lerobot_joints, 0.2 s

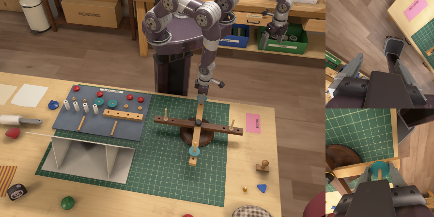R joints -30 34 48 98 1 -1 154, 306 -49 99, -1 0 -100, -82 58 0, 54. L joints 35 15 5 135 0 25 -35, 285 346 313, 0 0 -100, 0 -100 0, 94. Torso joints 937. Base. Camera 1168 -665 1311, -57 25 -78, 42 91 -1
{"right_j1.pos": -29.5, "right_j2.pos": 34.4, "right_j3.pos": 48.2, "right_j4.pos": 98.2, "right_j5.pos": 0.9, "right_j6.pos": -0.5, "right_j7.pos": 154.0, "right_grip.pos": 57, "left_j1.pos": 34.8, "left_j2.pos": 14.8, "left_j3.pos": 5.4, "left_j4.pos": 135.0, "left_j5.pos": -0.1, "left_j6.pos": 24.9, "left_j7.pos": -34.7, "left_grip.pos": 100, "t1.pos": 937.1, "forward.pos": 0.0, "left.pos": 0.0, "turn_left.pos": 0.0}

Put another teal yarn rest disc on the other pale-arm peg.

{"right_j1.pos": -29.5, "right_j2.pos": 34.1, "right_j3.pos": 50.2, "right_j4.pos": 96.1, "right_j5.pos": 0.9, "right_j6.pos": -0.1, "right_j7.pos": 154.0, "right_grip.pos": 72, "left_j1.pos": 34.8, "left_j2.pos": 15.4, "left_j3.pos": 5.2, "left_j4.pos": 135.2, "left_j5.pos": -0.1, "left_j6.pos": 24.3, "left_j7.pos": -34.7, "left_grip.pos": 100, "t1.pos": 939.6, "forward.pos": 0.2, "left.pos": 0.2, "turn_left.pos": 0.0}
